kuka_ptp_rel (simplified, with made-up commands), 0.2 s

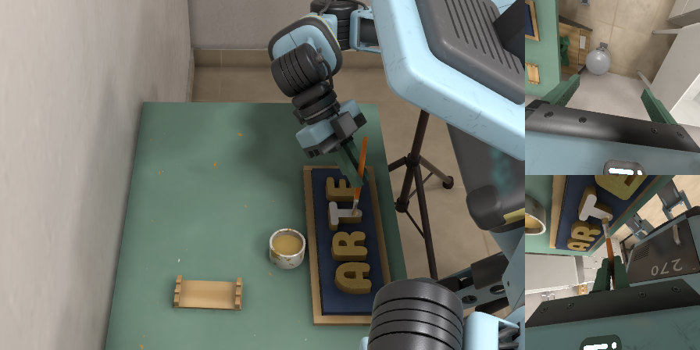R joints 103 41 -62 123 -59 82 128, 327 -64 129, -50 52 -69, -72 -70 0, 9. L joints 35 123 19 94 125 -105 14, 395 478 330, 0 0 -100, 0 100 0, 110. Torso joints 299. Base. Camera 525 749 1016, -3 -68 -73, -100 2 2

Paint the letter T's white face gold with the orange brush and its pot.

R: PTP_REL {A1 -0.34, A2 1.14, A3 0.34, A4 1.22, A5 0.33, A6 -0.11, A7 0.05}
R: GRIP(0.0)
L: PTP_REL {A1 -0.07, A2 -0.02, A3 -0.01, A4 -0.07, A5 -0.03, A6 0.02, A7 -0.07}
